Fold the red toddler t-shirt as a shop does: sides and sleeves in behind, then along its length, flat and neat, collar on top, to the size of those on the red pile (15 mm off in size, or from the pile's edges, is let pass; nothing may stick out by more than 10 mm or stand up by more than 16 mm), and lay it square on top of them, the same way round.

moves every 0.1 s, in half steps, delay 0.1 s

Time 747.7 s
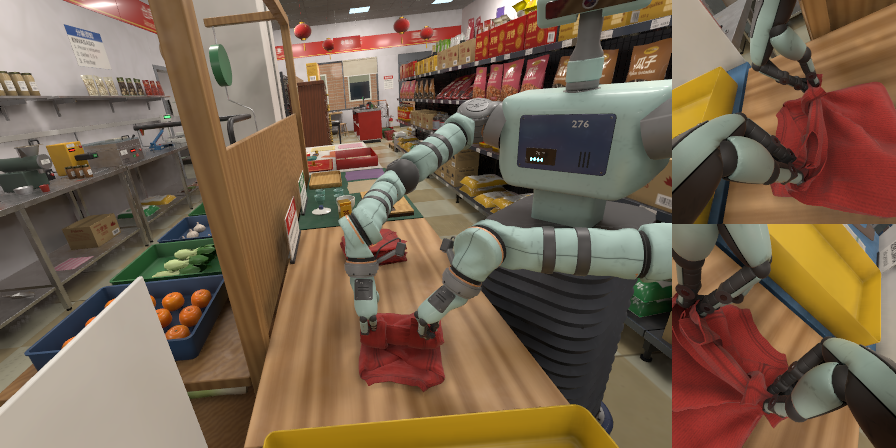C521 R506606378505596528483529406001t512528606i517541605m504542605e538549453 L534605370506596529588481544000t513468606i519456606m507458606e621552341

hold
R502496502500500498500 L502498500
R502494500t502520493i499491496m500498498 Lt502478492i498512495m497505497
R502494498t501505497i501507501m500509500 L501498496t500496497i499497499m497495498
R501496496t501493499i501517501m500517500 L501496494t500512498i499486499m498484499
R501498496t501488500i501517500m500517500 L501496494t500516498i499481500m499485499
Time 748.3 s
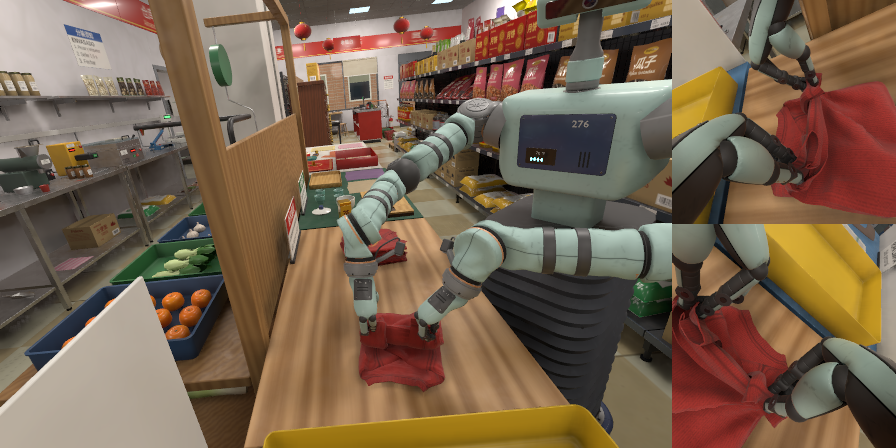C521 R505605377506596529484529406007t512529604i517548606m503550605e538548451 L534606370506596529588481544003t513468605i518452606m504453605e621552341

R501496494t500487500i500515499m500512500 L500496492t500517499i499484499m499485500
R501494494498500500500t500493500i500507499m500505500 L500496492498498502500t500508500i500493500m499493501
R501494494496500501500t500498500 L499494494496498501500m500496500
R501492496493500503500 L501494494494500501500i500501500m500499500
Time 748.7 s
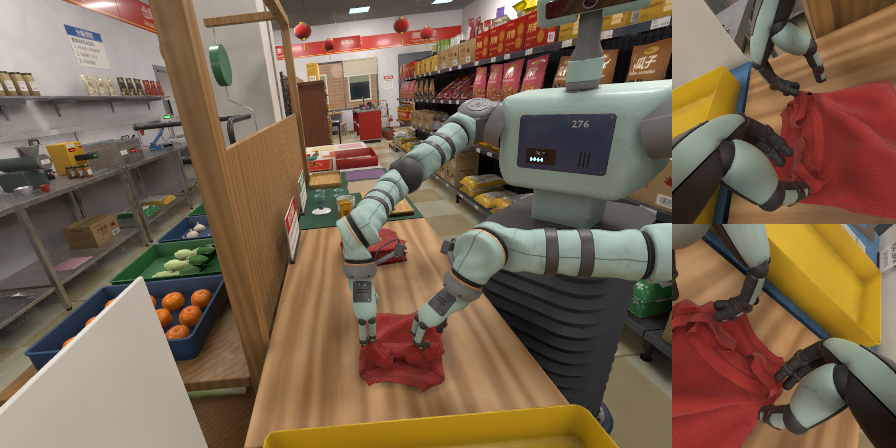C521 R505605375507596528484529406031t513518604i518561605m503561605e539547449 L533605368506596528588482545032t513483604i518438605m503439605e621551341

R500492498491500502500 L501492496491500502500
R502490500489500502500 L502488500489500504500
R503486503487500503500 L502486502487500503500
R503482507487500503500 L503484507487500503500e492486500
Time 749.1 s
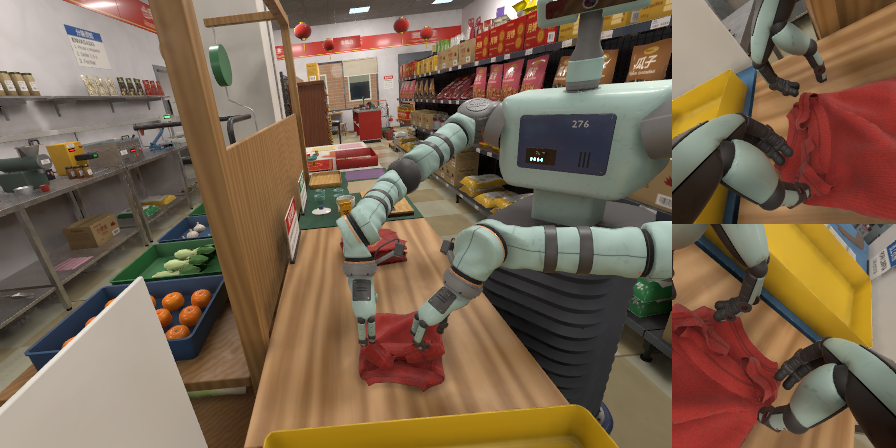C521 R505604374505598521483522404031t513518605i518561605m503561605e537549454 L533604367504598521588487546031t513483605i518439605m503439605e621550340

R504480509487500503500 L504482509487500503500
R506484512487500501500 L504482509487500501500
R504486511489500502500 L504486509489500502500
R503490507 L503490507
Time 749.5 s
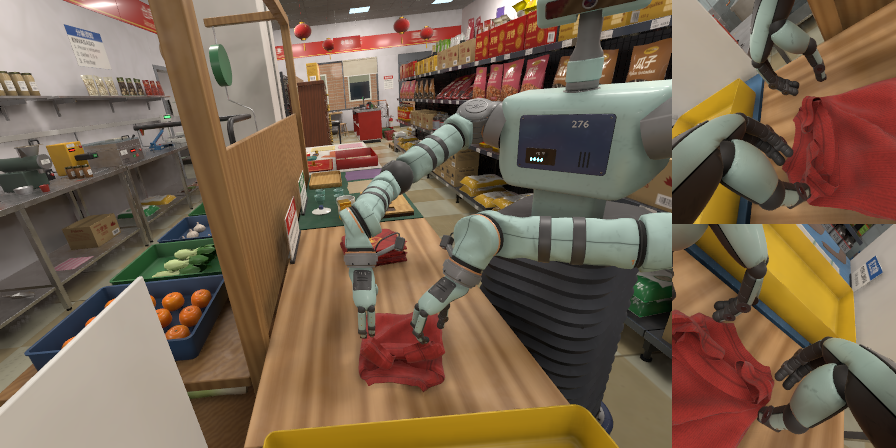C521 R505601375503599512483512402031t513518605i518561605m503561605e534551461 L533601368502599511588493547031t513483605i518439605m503439605e620548340

hold
hold
hold
R505498503t500504500i500498500m500497500 L503498503t500497500i500502500m500502500
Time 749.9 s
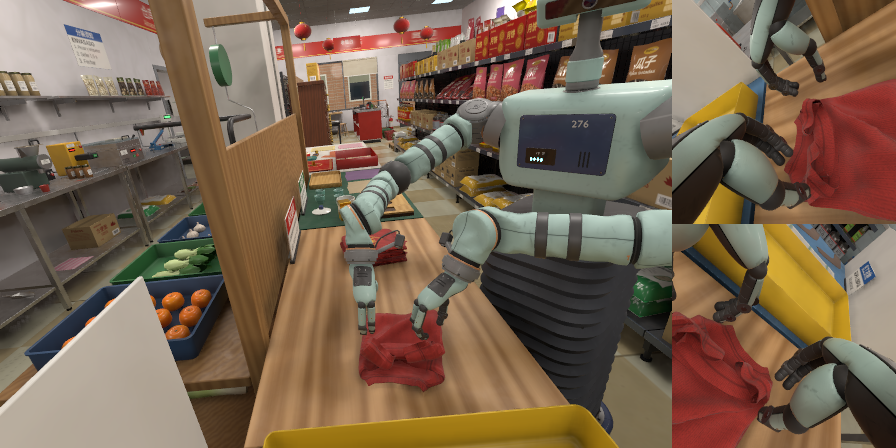C521 R505601376503599510483511402031t513518605i518561605m503561605e534552462 L533601368502599510588494547031t513483605i518439605m503439605e620548340

R506502508498498500500t500510500i500492500m500492500 L504502509498502500500t500491500i500508500m500508500
R508506510496496501500t500506500i500489500m500489500 L503506513t500493500m500507500
R510508510t500505500i500493500m500495500 L503508515498504502500t500494498i500504499m500502499
R510510510496498501500t500505500i500495500m500495500 L504510517498504502500t500499500i500501500m500501500
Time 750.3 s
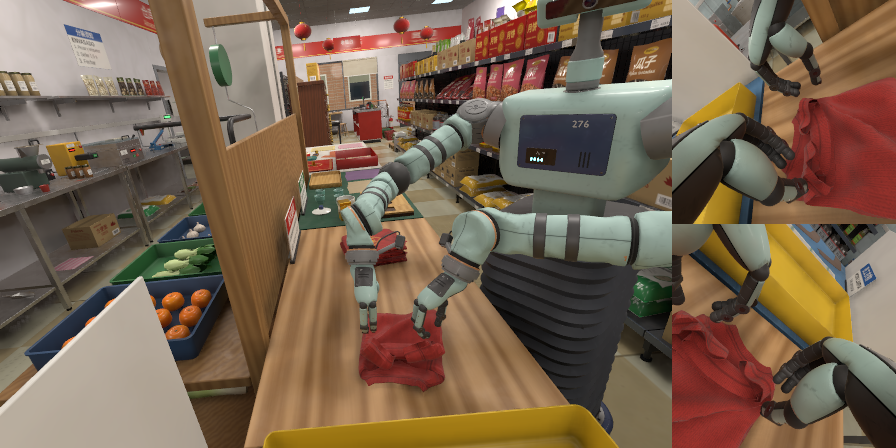C521 R506602377502600509484509402016t513525605i518553605m503553605e534553465 L533602370502600509588494546018t513476605i518445605m503445605e619549341

R510512510496496501500t500504499i500499500m500499500 L504512517498504502500t500497500i500504500m500504500
R510512510496496501500t501510497i500494498m500496499 L503512513496504501500t500498501i500503501m500504501
R508514508496498501500t500503499i500498499m500499499 L502514509t500496500i500504500m500504500
R507516504496500501500t500507498i500495499m500497499 L502518509498502500500t500493498i500504499m500502499
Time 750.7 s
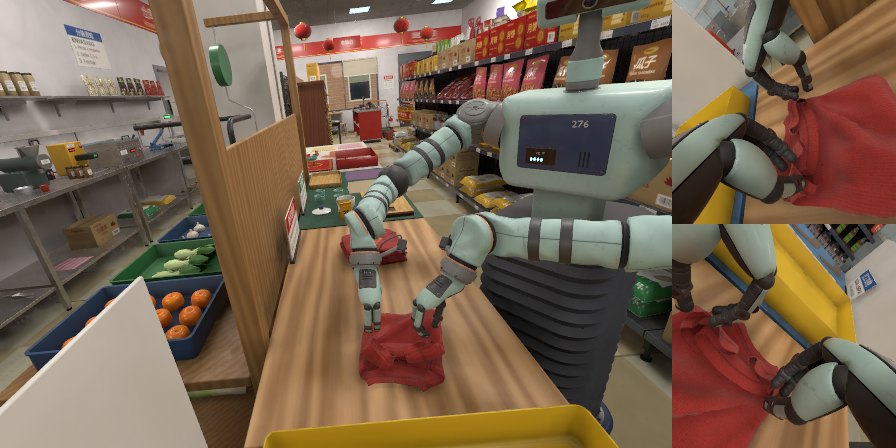C521 R508605379501600506486506401005t513532603i518548604m503549605e534557468 L534605373502600507590496544012t513473605i518448606m503448605e619551343

R507520504496500501500t501511496i499493498m500496499 L502522509498504500500t500498500i500502500m500502500
R507520504496500501500t501514494i499491496m500495498 L501522504498504502500t500495499i500504499m500502500
R505520503496500501500t499493502i500504501m500502501 L501520504500504502500t501490496i500508497m500504498
R505516503496500501500 L501516504t500502500i500499500m500501500
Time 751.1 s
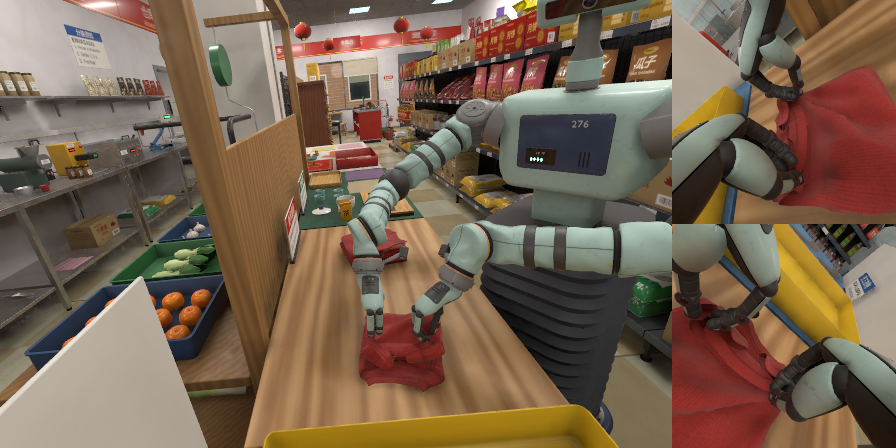C521 R509610379500600502486502401000t513538601i517545603m503545603e536560470 L533611374502600505591496541004t513468604i518452605m503451605e618554345

R504512501496500501500i501504502 L500512500m500499501
R501508494496500501500 L499508494t499506502
R499504487496500501500 L501504486
R496500483496500501500 L501500478
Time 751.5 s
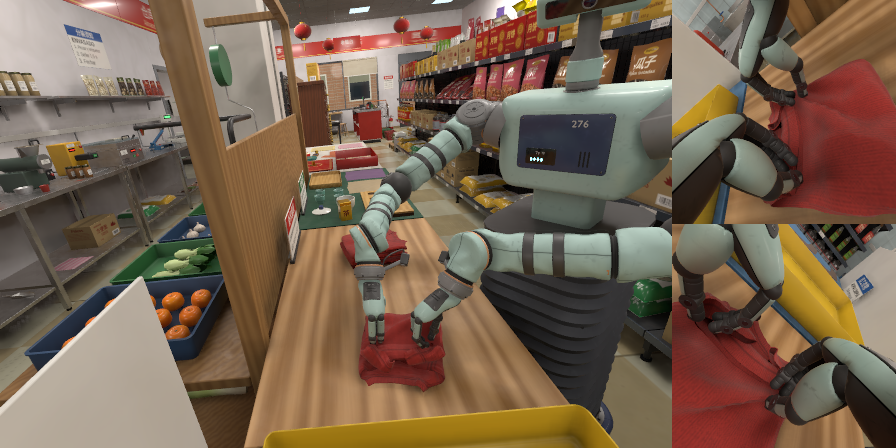C521 R509613379500600499486499401008t512529604i518550606m503549605e537562469 L533614374502600506591496541007t513470604i518451605m503451605e619555345

R494500480496500501500 L500498475
R495498478494502501500 L500498475
R496496481493502503500 L501498478
R496496483493502503500 L501498480
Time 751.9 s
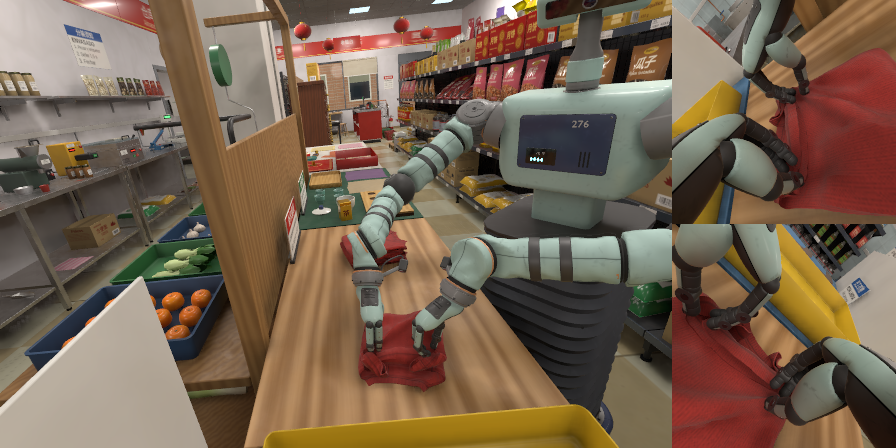C521 R507614373499600495486495401008t512529604i518550606m503549605e538562465 L533614368501600506591496541008t513471604i518451605m503451605e620554343

R496496481491504502500 L501498480
R496498483491504502500 L501496480
R496498483491504502500 L501498480
R496498483491504502500 L501498480
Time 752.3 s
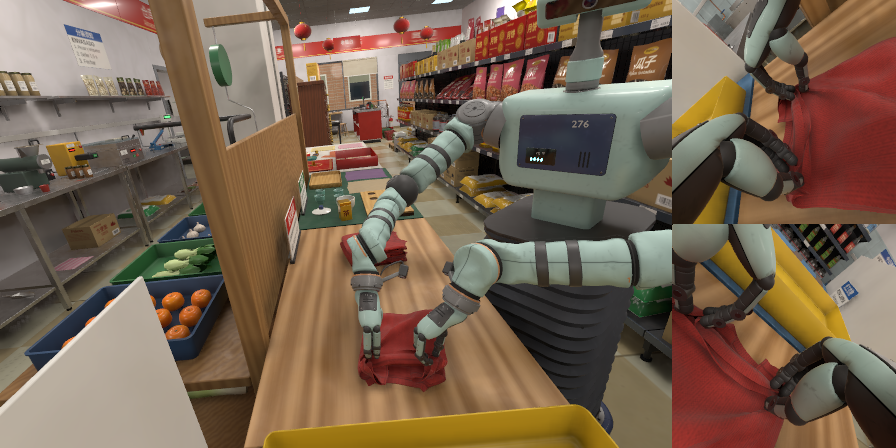C521 R505614369498599489483489402008t512529604i518550606m503549605e540562462 L532614364501600506591496541008t513471604i518451605m503451605e621554342

R495500485493504503500 L503500480498500500500
R497500485494502501500 L503502480
R497502485494502501500 L500502482498500502500
R497502487493502503500 L500502484
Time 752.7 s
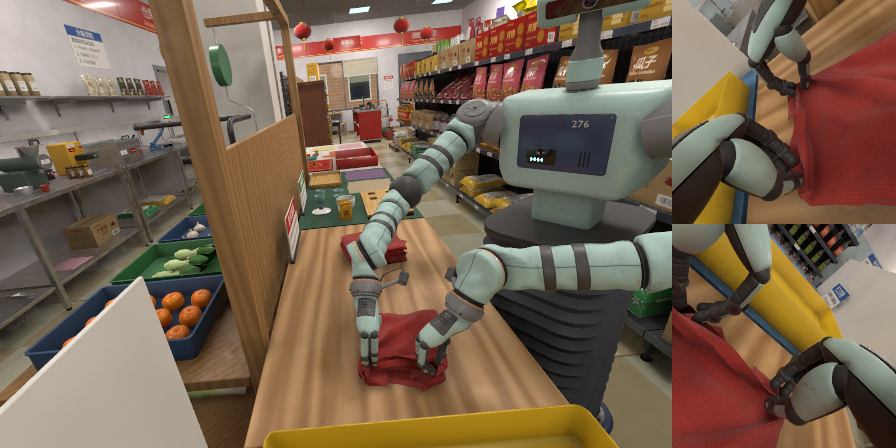C521 R504615365497599484481484403008t512529604i518550606m503549605e542562458 L532615359502600505591497541008t513471604i518451605m503451605e622554341

R496502489493502503500 L502502484
R497500493496502501500 L501502488498500500500
R501498494496502501500 L502500492
hold
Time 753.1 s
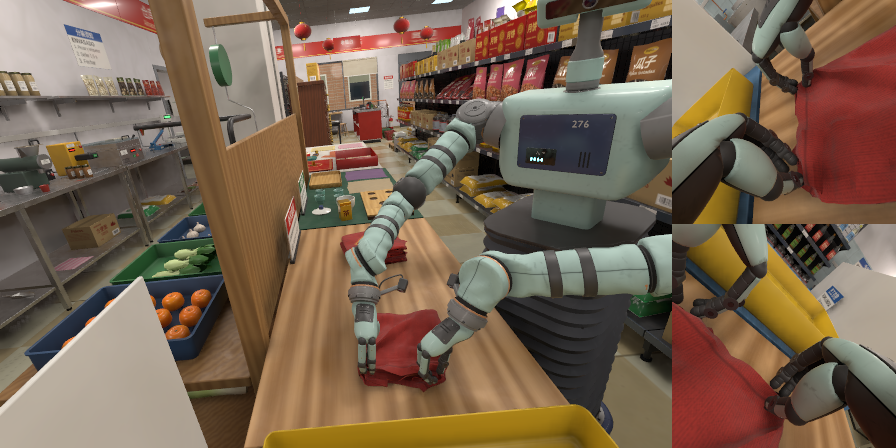C521 R503616362496598480480480404008t512529604i518550606m503549605e543562455 L532616356501600504591497541008t513471604i518451605m503451605e622554341

R502498502500500500500
hold
R503496503
hold
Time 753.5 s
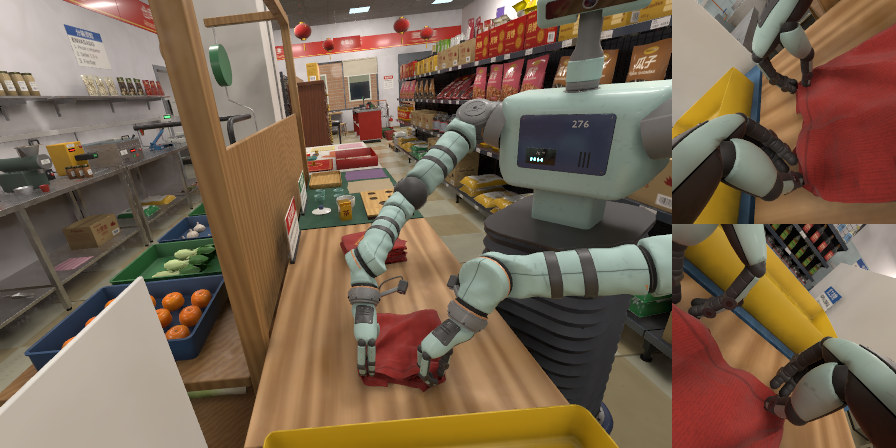C521 R502616362496598480480479404008t512529604i518550606m503549605e543562455 L532616355501600503591497541008t513471604i518451605m503451605e622554341

R503490503 L502492502
R503486503 L502488502
R503482503502500500500 L502482502500500502500e497486497
R505480505 L502478502e497484495
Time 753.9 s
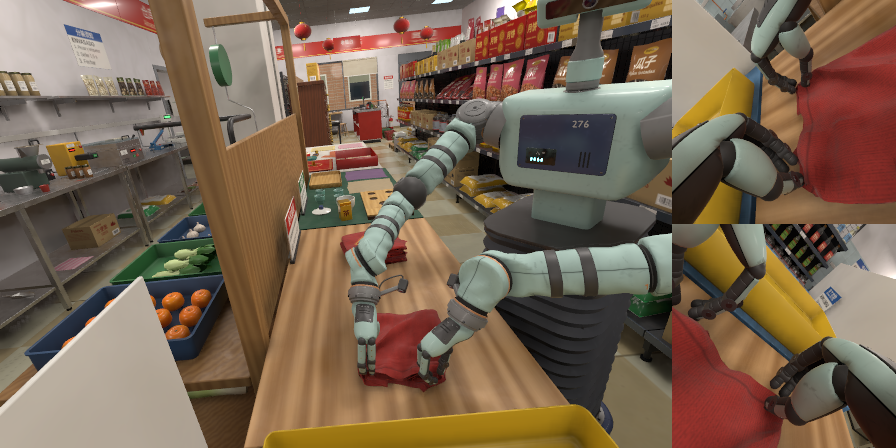C521 R503615362496598480480480404008t512529604i518550606m503549605e543561456 L532615355501600503591497541008t513471604i518451605m503451605e622552341

R505480505502500498500 L502478502
R505484507504500499500 L501482504
R504486509504500499500 L502488509
R504492511506500499500 L503494513498500502500
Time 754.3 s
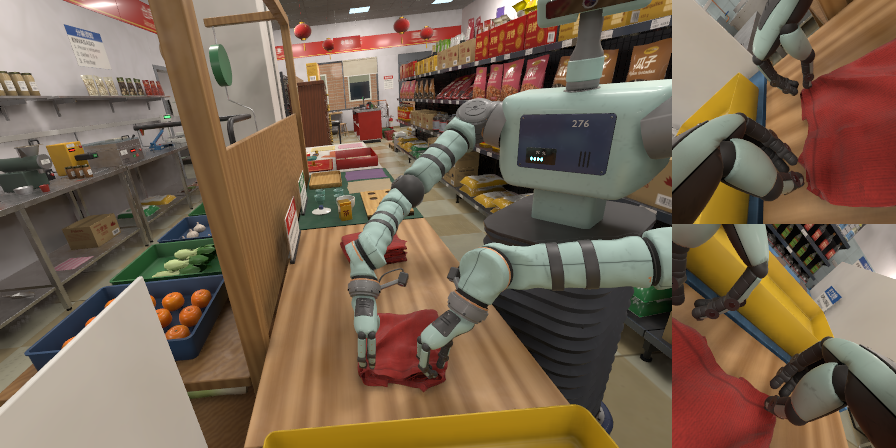C521 R503612363496598483480482404008t512529604i518550606m503549605e541560457 L532611356501600503591498541008t513471604i518451605m503451605e622550340

R505494515506498499500 L504496519
R505494522508496500500 L505496524496500501500
R504496519506496499500 L507496522
R505498515506496499500 L506498520498500502500
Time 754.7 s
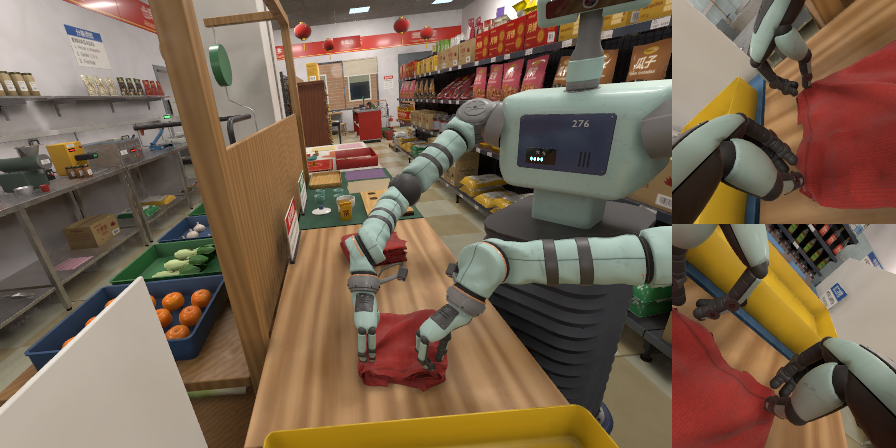C521 R503611367497599488481488403008t512529604i518550606m503549605e540560460 L532611360500600501591500541008t512471604i518451605m503451605e621551341

R504502511504498499500 L504504511
R503508507502500498500 L505510507
R503514505502500498500 L505516507
R503516503 L503518505
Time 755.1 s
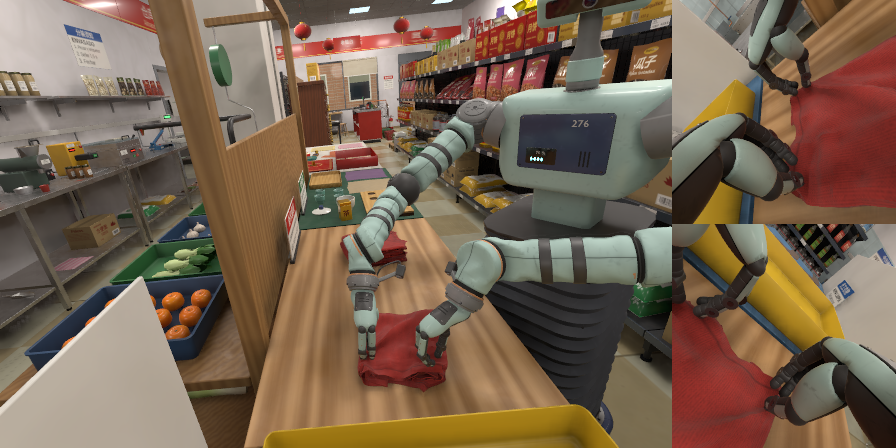C521 R503613369498600491482490402008t512529604i518550606m503549605e540560460 L533613362499600500591501541008t512471604i518451605m503451605e621553342

R504514499 L500516498
R503510497 L501514494
R499508494 L500510492
R500506490 L500508490
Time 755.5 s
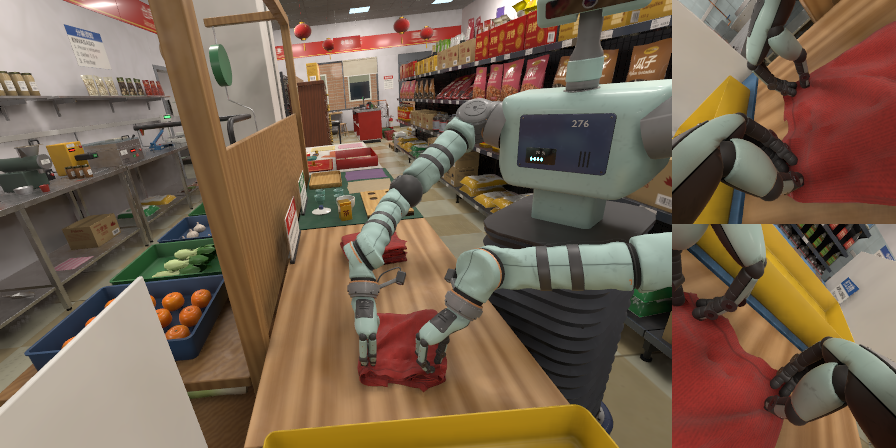C521 R503617368499600491483491402008t512529604i518550606m503549605e542561457 L532617362499600500591501541008t513471604i518451605m503451605e621555343

R502504492 L500506492
R503502497 L501504494
R502500500
hold
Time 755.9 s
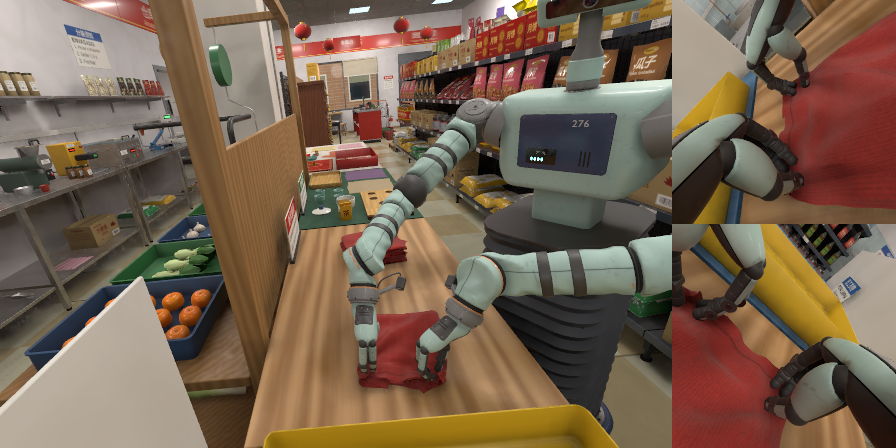C521 R503619366498600491483491402008t512529604i518550606m503549605e543560454 L532619360499600500591501541008t513471604i518451605m503451605e621555343

Rt501500501
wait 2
R504498501 Li500500501
R504500501 L502500500t500500501
R502502500 L502502500
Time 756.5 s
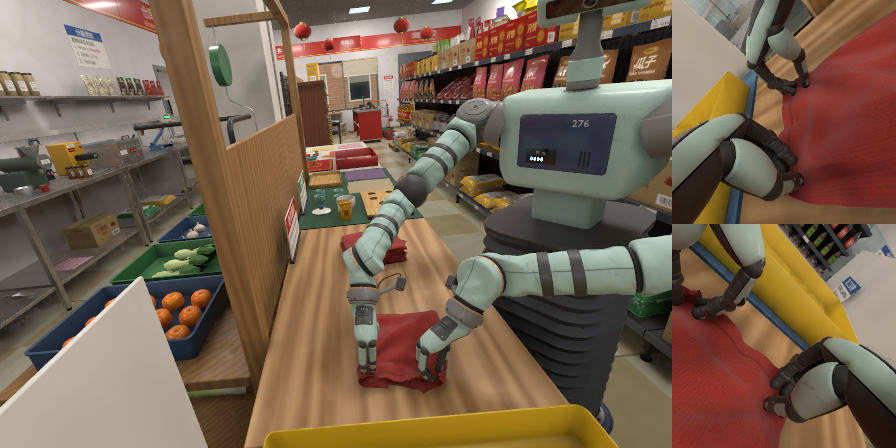C521 R503619366498600491483491402008t513529605i518550606m503549605e543560453 L532619360499600500591501541008t513471604i518451606m503451605e621555343

hold
hold
R504502501t500501499 L500502500
hold
L502502500i501499500
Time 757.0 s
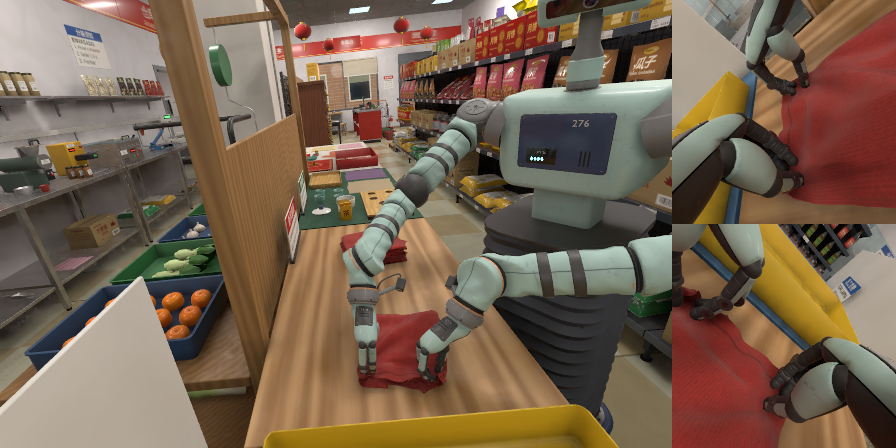C521 R503619366498600491482491402008t513529604i518550606m503549605e544560453 L532619360499600500591501541007t513471605i518451606m503451605e621556343

R502502502 Lt501501499i501498499
hold
hold
Rm500501500
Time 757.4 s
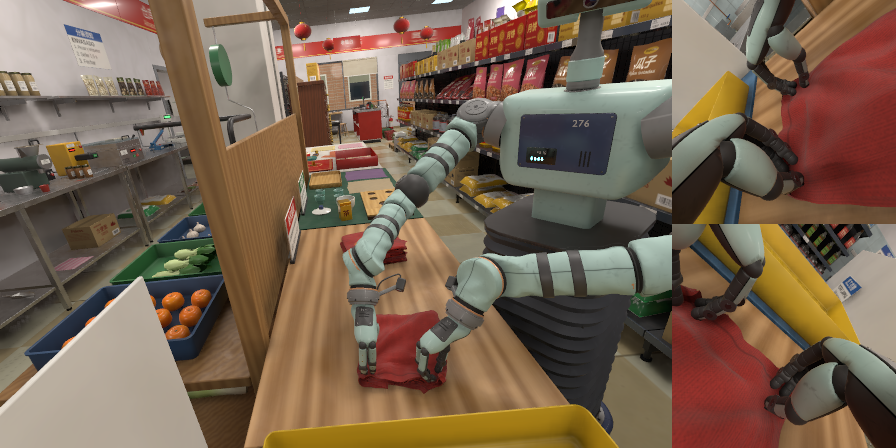C521 R503619366498600491483491402008t513529604i518550606m503550605e544560453 L532619360499600500591501541008t513471604i518450605m503451605e621556343

Li500498501
Rt500500501 Lt500494499i499502500m500502499
Lt501488496i499506498m500505498
Rt501497501i500502500m500503501 Lt501485495i499508497m500505498
R502492500t501492500i500505500m500507501 L502490500t501493497i500504498m500502499
R502482502502500500500t500491500i500505500m500508501 L502476500498502498500t500507502i500495501m500495501
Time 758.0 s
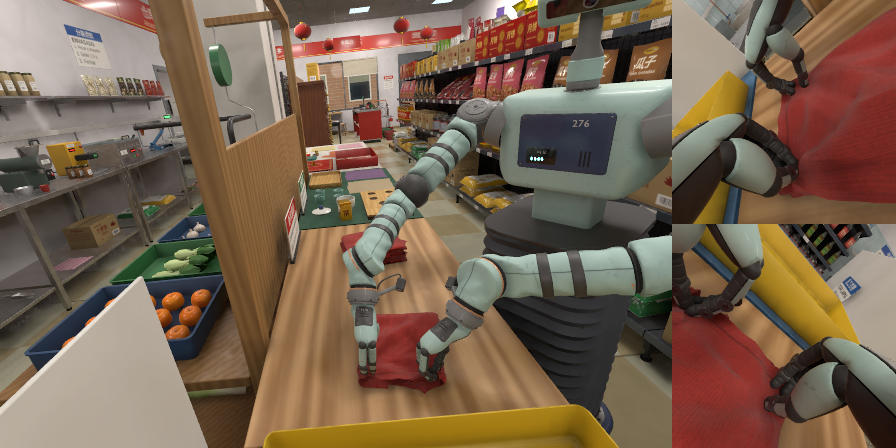C521 R503619366498600491482491402012t513528605i518551605m503552606e543560453 L532619360499600500591501541000t513461601i517454603m503455604e621556343

R503468505502498502500t500492500m500505500 L502464502498500498500t500515504i500491502m500490502
R504454509m500501500 L505454507500496500500t500514503
R507446524502494500500t500501500m500499500 L507446522500492500500
R509444541502488498500 L509444539500486500500
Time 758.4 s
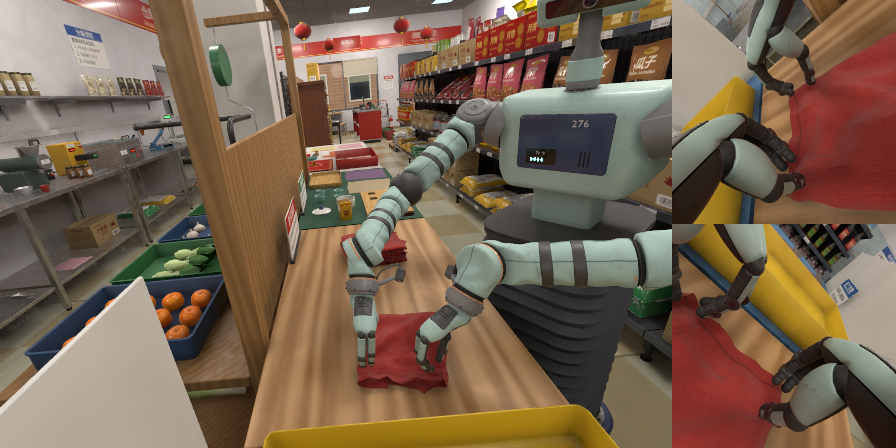C521 R503610368498600493485492401023t513521605i518555606m503557606e539559459 L533610362500600500590500543017t513475604i517446605m503445605e621552341

R511452552502486500500 L511454550500482500500
R512462554500486500500 L512464554500482500500
R511470558498486500500 L512470554496482499500e474494523
R511478558498488502500 L514478556494484501500e471496528
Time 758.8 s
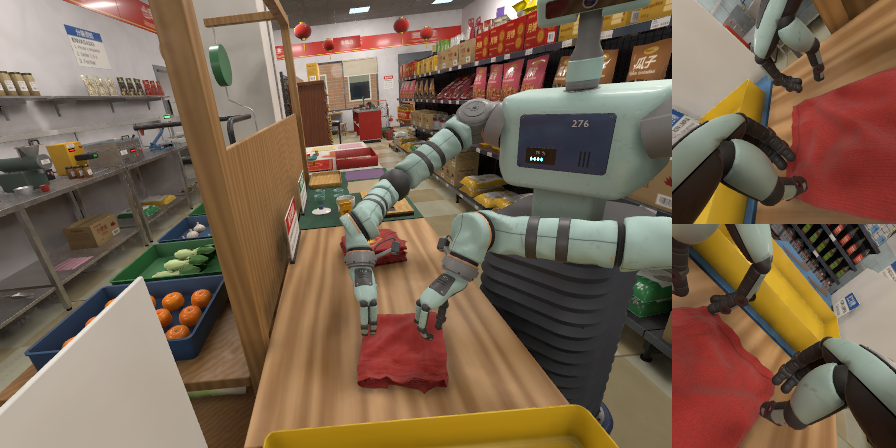C521 R505602379498600492495492400020t513523605i518555606m503556606e534559473 L535602373500600499584501555018t513476604i517445605m503445606e617551345

R512484556496488501500 L514484556491486502500
R512488554494490501500 L512486554489488504500
R511492543494492501500 L511492543489490504500
R509494533494494501500 L511496533491492502500
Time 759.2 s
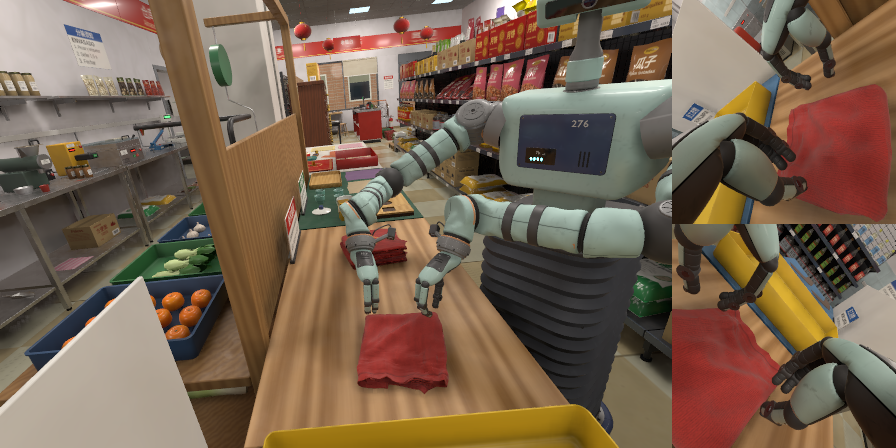C521 R507600391497599488502488401020t513523605i518555606m503556606e533561486 L537600384498600491578507562019t513476604i517445605m503445606e612552352

R507496516 L508498518
R503498505
hold
R502496498
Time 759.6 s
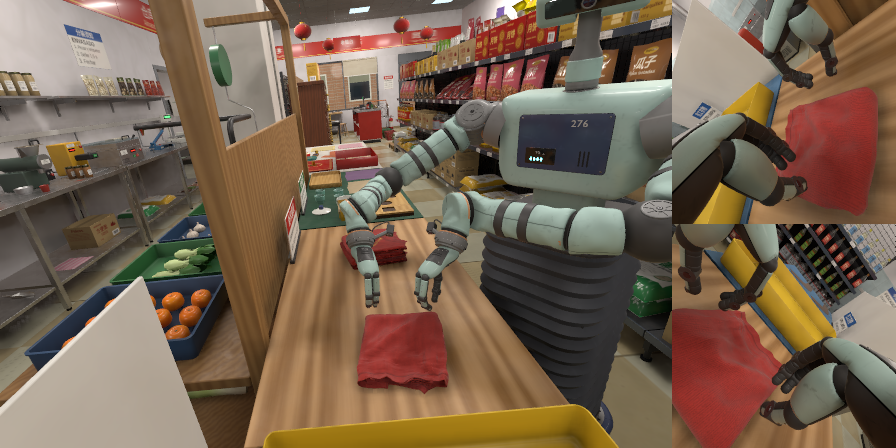C521 R508600393497599487504487401020t513523605i518555606m503556606e534562489 L538600386498599490577508563019t513476604i517445605m503445606e611553354

L502496498
hold
hold
hold
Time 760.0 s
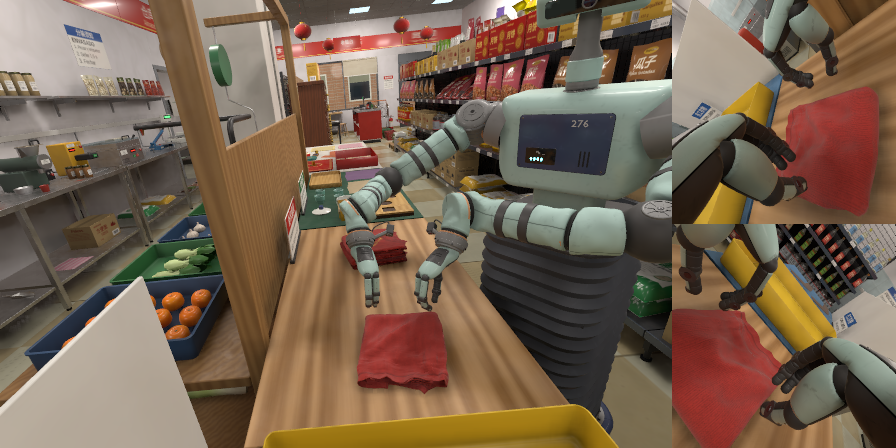C521 R508600393497599487504487401020t513523605i518555606m503556606e534561489 L538600386498599490577508563019t513476604i517445605m503445606e611553354

hold
R503498505498498502500t500498500i500503500m500502500 L503498503498496502500t500503500i500497500m500497500
R506500510493498503500 L504498509493494503500
R507502516489498504500 L504502517489492504500
R508506520487496503500 L505504522487488505500
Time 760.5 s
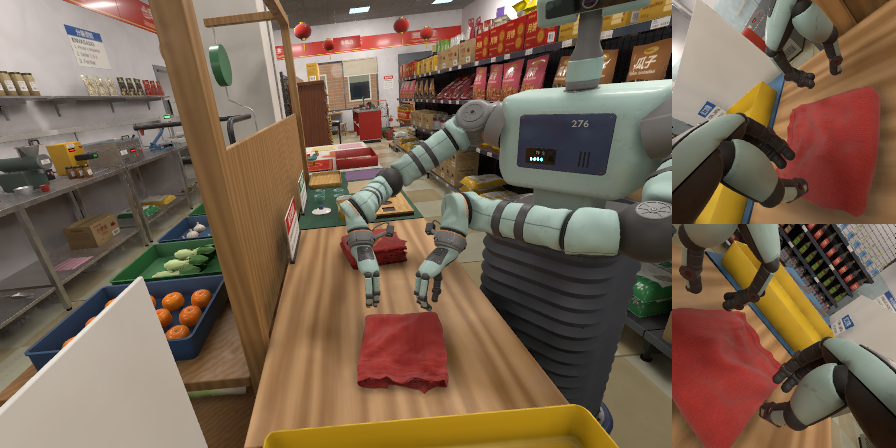C521 R508600394496598482505482402024t513521605i518558606m503558606e535563492 L538600388497599485574512566024t513479604i518443605m503442606e609554357

R507508524485494503500 L507508524486486507500
R507510524485494505500 L507510524484486509500
R508514520487494505500 L505512522484488507500
R509514516487494505500 L506514520484490507500
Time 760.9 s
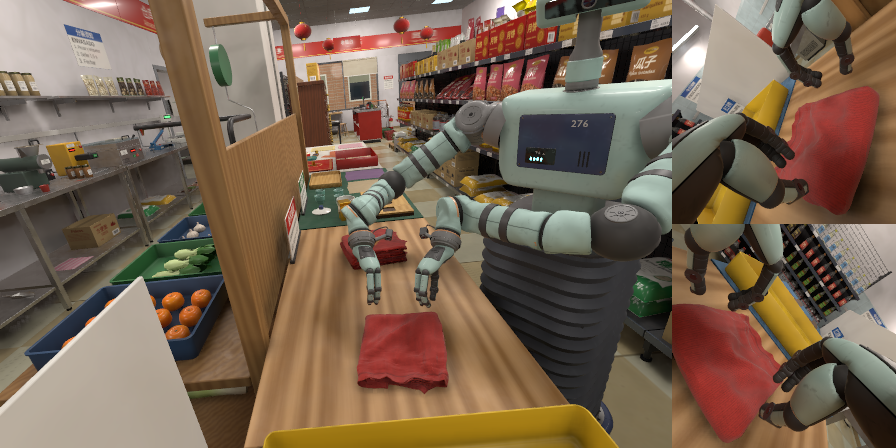C521 R509603399494596471510472405025t513521605i518558606m503558606e539568499 L538603393495596473566523571024t513479604i518442605m503442606e607558366

R507516516487496505500 L507516516484490507500
R507518516487496505500 L507518516486490507500e493512539
R505520513489496504500 L507522516488490508500e492506537
R504522511491496504500 L506522512488492508500e492504535
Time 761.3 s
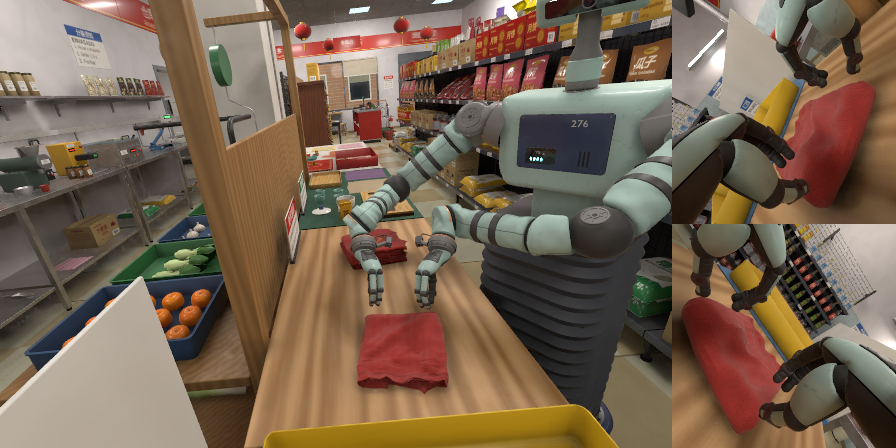C521 R510608402492592462514463408025t513521605i518558606m503558606e543573503 L539608396492592462559535573024t513479604i518442605m503442606e606562374

R505522507493498503500 L503522505491496504500e494502525
R505524503 L502522500
R502524498 L504522501
R502522498 L504522501
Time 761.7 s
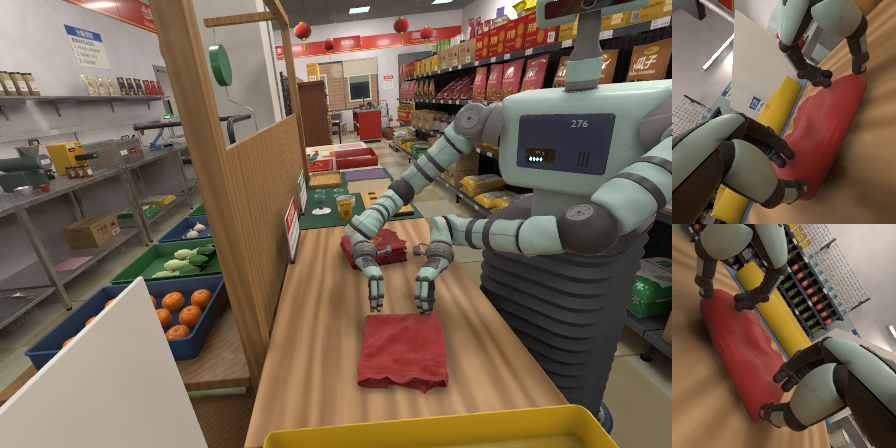C521 R510614403491591459516460410025t513521605i518558606m503558606e546577503 L539613397491591458557539572024t513479604i518442605m503442606e605563379

R504520499 L502520498
R504518501 L502518500
R502514500 L504514501
R502508498 L504508501
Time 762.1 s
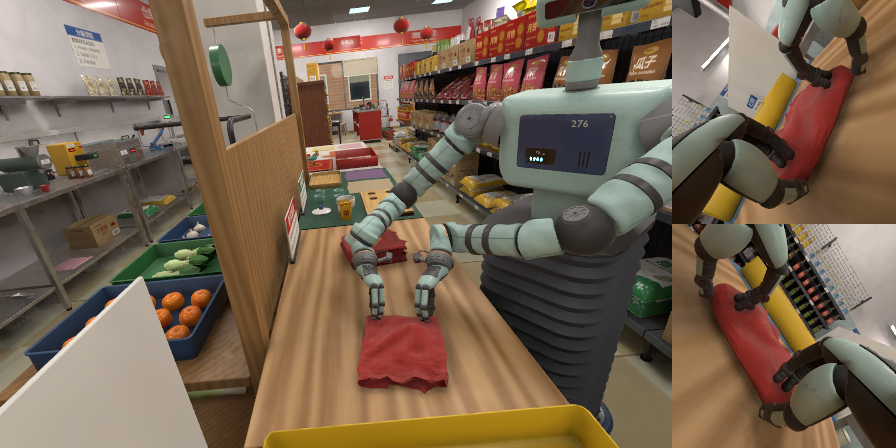C521 R510618403491591459516460410025t513521605i518558606m503558606e548578502 L539618397491591458557539572024t513479604i517442605m503442606e606564380

L502504498
R502498500 L502500498
hold
Rt500499500
hold
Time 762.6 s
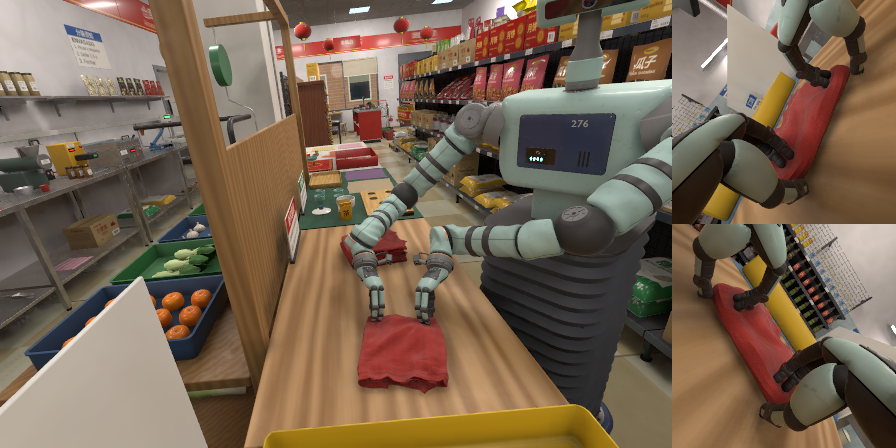C521 R510619403491591459516460409024t513522604i518558606m503558606e548579501 L539619397491591459557539572024t513479604i517442605m503442606e606564381

R502498498t500505500i500494500m500494500 Lt500495500i500505500m500505500
Rm500494499 L502496498m500506500
R503498497i500494500m500493499 L501496496t500495500i500505500m500506500
R501498494t500505500i500493500m500494500 L501498494t500496500i500506500m500506500
R502498492t500504500i500494500m500495500 L501500494t500496500i500506500m500506500
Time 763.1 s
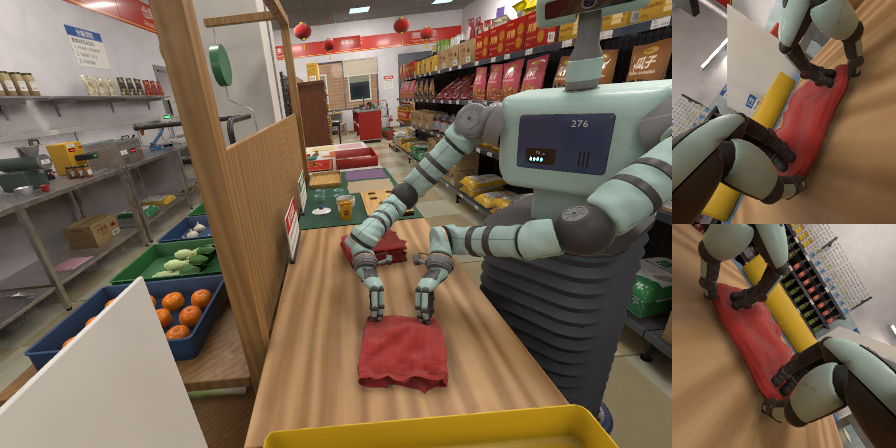C521 R509619402491591459516460409010t513527605i518550606m503550606e548579501 L539619396491591459557538572011t513473604i518449606m503450606e606564380

R503498495t500505500i500493500m500495500 L501500496500498500500t500496500i500506500m500506500
R503500495t499505500i500493500m500494500 L501498496t500496500i500507499m500506499
Rt499506500i500492499m500494500 L501498496t499496500i500507499m500506499
Rt499507499i500491497m500494499 Lt499495500i500506499m500506499
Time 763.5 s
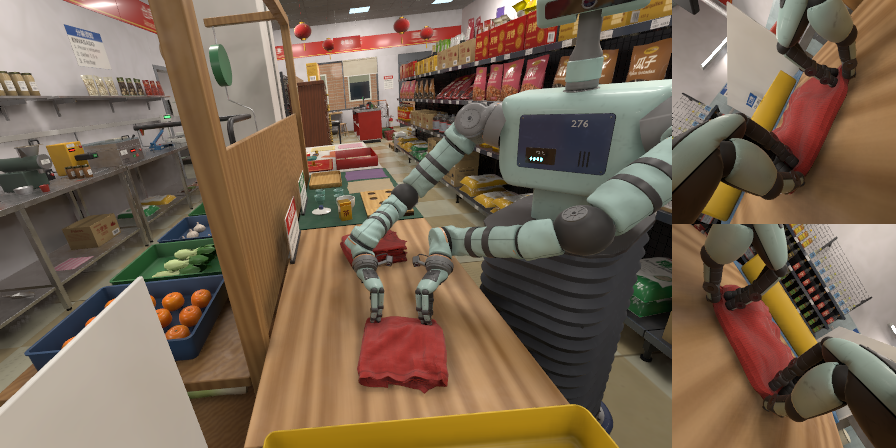C521 R510619402491591459516460410004t513529606i518545606m503545606e548579500 L538619395492591459557538573002t513470605i518455606m503456605e606563381

Rt499504499i499496499m500493499 Lt499495500i500505499m500505500
Rt500510497i499493498m500496498 L502498498t500493500i500506499m500505500
Rt501518493i498488495m501494496 Lt500497499
Rt502526490i498484493m501492495 Lt500492498i500503499m501503498
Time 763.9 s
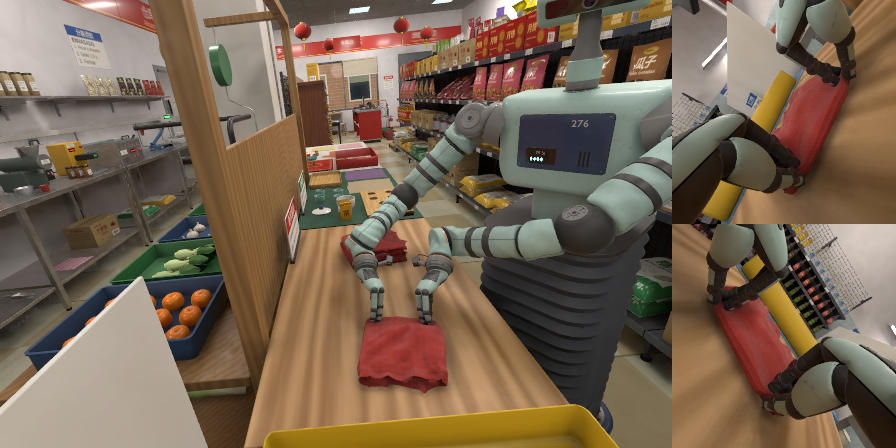C521 R510619402491591459516460410001t513530606i519543606m503543606e548579500 L538619395492591459557539573000t513470606i518457606m503459607e606563380

Rt502526489i497484492 Lt501483495i499509497m501507497
Lt502476491i498513494m501509495
Lt502473489i497516493m501510495
Li497516493
hold
